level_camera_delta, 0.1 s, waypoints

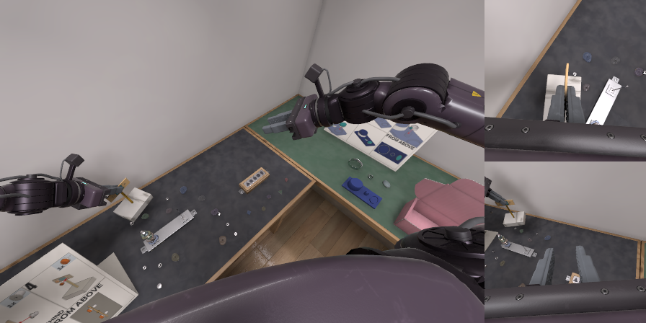R 77 323 376, -74 57 35, 43 0 91, 30. L -411 519 287, 21 82 53, 93 1 -38, 3. Base. Head -15 52. Camera 1603, 0 79 61, 100 0 0

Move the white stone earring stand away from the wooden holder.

R501500500500501499500 L554498534501488499497 B500500500 E502498
